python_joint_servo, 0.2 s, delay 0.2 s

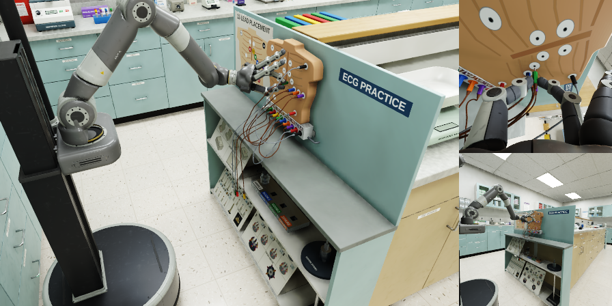R joints 2 34 12 110 64 -71 9, 810 -66 1051, 87 -49 -10, -8 -34 94, 5, tips 0 -16 175, 30 126 156, 0 13 177, -30 127 155. Torso joints 685. Base. Camera 135 -1157 1580, 32 77 -56, 92 -39 -2
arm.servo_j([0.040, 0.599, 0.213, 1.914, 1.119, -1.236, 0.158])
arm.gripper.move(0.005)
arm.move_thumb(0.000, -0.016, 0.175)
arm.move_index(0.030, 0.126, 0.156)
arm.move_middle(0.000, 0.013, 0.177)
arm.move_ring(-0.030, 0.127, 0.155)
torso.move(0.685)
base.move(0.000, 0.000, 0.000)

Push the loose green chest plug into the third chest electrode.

arm.servo_j([0.036, 0.624, 0.207, 1.880, 1.116, -1.247, 0.166])
arm.gripper.move(0.000)
arm.move_thumb(0.000, 0.010, 0.162)
arm.move_index(0.030, 0.128, 0.154)
arm.move_middle(0.000, -0.028, 0.153)
arm.move_ring(-0.030, 0.126, 0.156)
